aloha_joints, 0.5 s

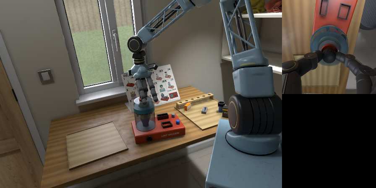R joints 71 28 61 113 -30 55 -131, 584 -219 270, 1 0 -100, -71 70 0, 26, tips 0 -25 175, 30 119 162, 0 24 177, -30 118 162. Torso joints 506. Base. Camera 119 649 699, 44 -80 -40, -89 -44 -10
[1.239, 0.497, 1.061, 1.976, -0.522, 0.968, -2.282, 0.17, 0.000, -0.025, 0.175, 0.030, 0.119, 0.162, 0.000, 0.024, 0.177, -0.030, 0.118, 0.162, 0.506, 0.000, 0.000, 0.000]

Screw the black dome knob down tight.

[1.102, 0.409, 0.861, 1.977, -0.386, 0.918, -1.616, 0.07, 0.000, -0.001, 0.164, 0.030, 0.104, 0.172, 0.000, -0.014, 0.158, -0.030, 0.103, 0.172, 0.506, 0.000, 0.000, 0.000]
